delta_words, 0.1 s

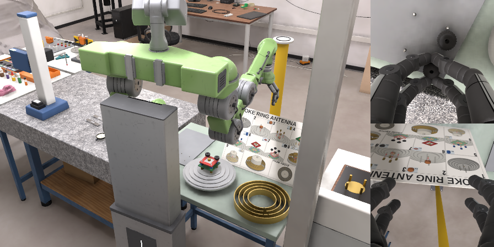R 353 794 1580, 0 100 0, -88 0 47, 100, tips 18 -58 146, 18 58 147, -18 58 147, -18 -58 147. L -160 1110 1641, 0 100 0, -26 0 -96, 0, tips 18 4 147, 18 -7 147, -18 -6 147, -18 6 147. Base. Camera 1139, -1 50 86, 100 2 0

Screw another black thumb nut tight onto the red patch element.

R right 0 tipaway 0 open 1t500500501i500500500m500500500r500500500 L right 9 up 30 near 4 ccw 2t500492496i500511495m500511495r500489495 B500500500
